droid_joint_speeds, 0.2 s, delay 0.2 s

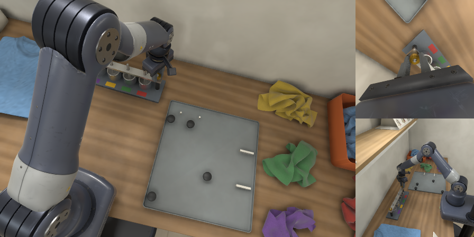R joints 10 54 72 0 54 104, 583 -94 109, 0 0 -100, -91 42 0, 26. Torso joints 581. Base. Camera 140 -228 812, 39 1 -92, 28 -95 11

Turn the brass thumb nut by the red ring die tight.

[0.01, 0.00, 0.01, 0.02, -0.01, 1.88, 0.85, 0.000, 0.000, 0.000, 0.00]
